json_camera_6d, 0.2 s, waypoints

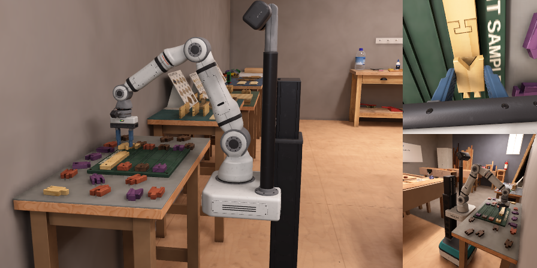R -332 43 1924, 0 98 20, -98 -4 21, 43. Base. Camera 505, 0 -98 -21
{"arm": {"position": [-0.332, 0.043, 1.924], "rotation": [-0.213, 0.193, -0.958, -0.977, -0.039, 0.209], "gripper": 0.043}, "base": [0.000, 0.000, 0.000]}

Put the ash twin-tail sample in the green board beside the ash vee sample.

{"arm": {"position": [-0.328, 0.045, 1.931], "rotation": [-0.169, 0.200, -0.965, -0.986, -0.027, 0.167], "gripper": 0.034}, "base": [0.000, 0.000, 0.000]}
